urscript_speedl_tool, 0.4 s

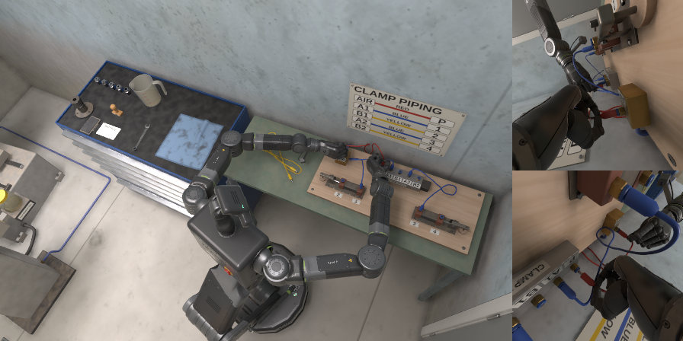R 323 1491 804, 67 23 71, -74 30 60, 0, tips 18 38 107, 19 51 108, 6 45 62, -10 43 55, -22 42 51. L 167 1506 882, 81 36 46, -54 15 83, 0, tips 17 -38 107, 19 -51 108, 7 -45 63, -10 -43 56, -22 -42 51. Base. Camera 1594, -15 87 46, 99 16 0

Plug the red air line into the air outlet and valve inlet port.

speedl(in_tool([0.022, 0.006, 0.005, 0.00, 0.00, 0.00]), a=5) # right
rq_move(255) # right
set_thumb([-0.001, -0.004, 0.004]) # right
set_index([-0.001, 0.004, 0.004]) # right
set_middle([0.000, 0.000, 0.000]) # right
set_ring([0.000, 0.000, 0.000]) # right
set_little([-0.001, 0.000, -0.003]) # right
speedl(in_tool([0.000, 0.000, -0.001, 0.00, 0.00, 0.00]), a=5) # left
rq_move(254) # left
set_thumb([0.000, 0.000, 0.000]) # left
set_index([0.000, 0.000, 0.000]) # left
set_middle([0.000, 0.000, 0.000]) # left
set_ring([0.000, 0.000, 0.000]) # left
set_little([0.000, 0.000, 0.000]) # left
set_base([0.000, 0.000, 0.000])
